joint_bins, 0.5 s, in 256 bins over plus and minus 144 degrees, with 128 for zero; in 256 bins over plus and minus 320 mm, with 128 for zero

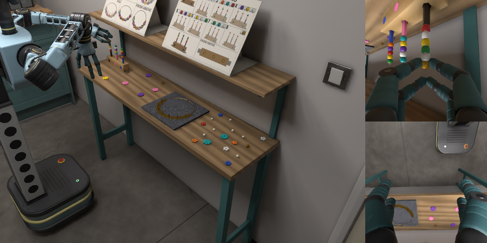R joints 64 111 -27 136 125 -108 -54, 251 -351 1071, 0 0 -100, 0 100 0, 112, tips 19 -66 131, 19 66 131, -19 66 131, -19 -66 131. L joints 90 57 -97 95 -86 22 85, 648 165 970, 67 -56 -49, 64 77 0, 8, tips 18 11 131, 19 -13 131, -19 -6 128, -19 6 128. Torso joints 633. Base. Camera -286 -1594 1706, 54 61 -58, 75 -66 1

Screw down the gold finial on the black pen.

129 128 128 128 128 127 128 255 128 128 128 128 128 128 128 128 128 128 128 128 121 120 142 109 149 152 93 23 128 132 129 128 122 130 128 125 129 128 131 129 127 128 128 128
